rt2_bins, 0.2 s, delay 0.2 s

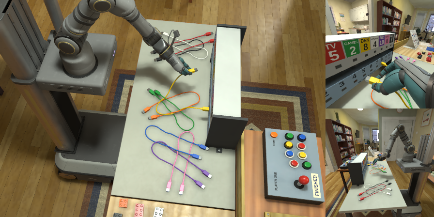R 509 37 151, 64 23 -74, 35 -94 0, 3, tips 13 28 104, 13 51 105, 6 38 53. Base. Camera 496 -831 1262, -6 51 -86, 99 12 0

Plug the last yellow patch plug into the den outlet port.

0 140 122 133 128 128 113 255 128 128 128 128 128 128 128 128 128 128 128 128
